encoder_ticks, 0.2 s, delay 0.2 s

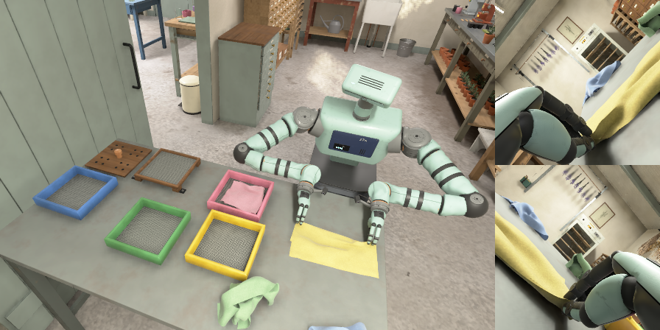R joints 68 59 -67 137 29 -112 127, 539 -133 22, 59 0 -81, 81 0 59, 0, tips 12 34 104, 17 44 105, 3 43 104. L joints 81 58 -80 137 35 -116 138, 539 118 22, 59 0 -81, -81 0 -59, 0, tips 14 -33 104, 18 -44 105, 4 -45 104. Torso joints 112. Base. Camera 1279 -128 858, -74 -22 -63, -32 95 4
2825,2717,1284,3611,2380,774,3488,0,12,34,104,17,44,105,3,43,104,2966,2712,1137,3602,2442,724,3622,0,14,-33,104,18,-44,105,4,-45,104,112,0,0,2048

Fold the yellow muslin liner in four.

2825,2717,1284,3611,2380,774,3488,25,13,20,104,17,59,106,3,57,105,2966,2712,1137,3602,2442,724,3622,25,13,-21,105,18,-58,105,4,-58,106,112,0,0,2048
